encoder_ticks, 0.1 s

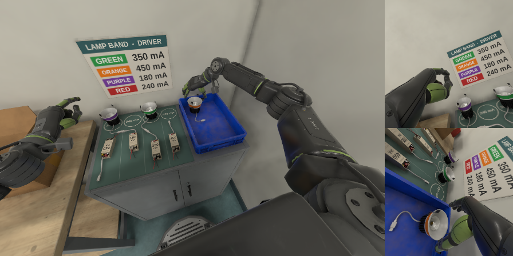R joints 81 40 -76 62 97 -56 -58, 668 -246 1028, 32 -14 -94, 39 92 0, 96, tips 15 -10 124, 21 103 125, 4 104 126, -12 104 122, -28 103 103. L joints 52 71 -60 126 -3 -42 97, 549 237 1126, 70 -28 -65, -70 -9 -71, 0, tips 33 -78 95, 29 -110 122, 5 -40 64, -10 -38 59, -22 -37 54. Torso joints 479. Base. Head -20 48. Camera 98 -26 1445, 63 -22 -75, -34 -94 0
2967,2500,1188,2752,3147,1416,1390,96,15,-10,124,21,103,125,4,104,126,-12,104,122,-28,103,103,2643,2857,1365,3479,2010,1570,3152,0,33,-78,95,29,-110,122,5,-40,64,-10,-38,59,-22,-37,54,479,0,0,2048,1825,2596

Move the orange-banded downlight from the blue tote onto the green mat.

2934,2494,1193,2738,3144,1439,1369,96,15,-10,124,21,104,125,4,103,125,-12,104,122,-28,102,104,2643,2857,1365,3480,2010,1570,3152,0,33,-78,95,28,-109,122,5,-40,64,-10,-38,59,-22,-37,54,479,0,0,2048,1825,2596
